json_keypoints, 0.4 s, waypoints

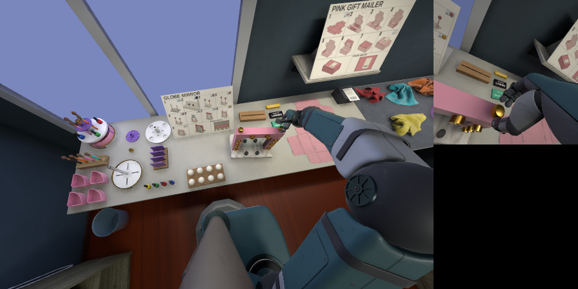R 335 528 289, -4 -10 -99, 47 88 -10, 33, tips 15 23 124, 23 71 126, 6 71 126. Base. Head 80 67. Camera -50 230 913, 7 38 -92, 99 -17 0
{"arm": {"points": [339.9, 539.9, 408.1, 322.2, 504.9, 291.5, 347.4, 551.8, 285.9], "thumb": [15.1, 22.6, 124.3], "index": [23.5, 71.1, 125.7], "middle": [6.0, 71.0, 125.6]}, "base": [0.0, 0.0, 0.000], "head": [1.398, 1.169]}

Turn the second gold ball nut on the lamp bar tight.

{"arm": {"points": [296.2, 578.6, 394.7, 336.6, 508.1, 302.4, 324.8, 554.0, 277.7], "thumb": [15.1, 22.9, 124.3], "index": [23.7, 71.6, 125.9], "middle": [6.0, 71.1, 125.1]}, "head": [1.397, 1.169]}
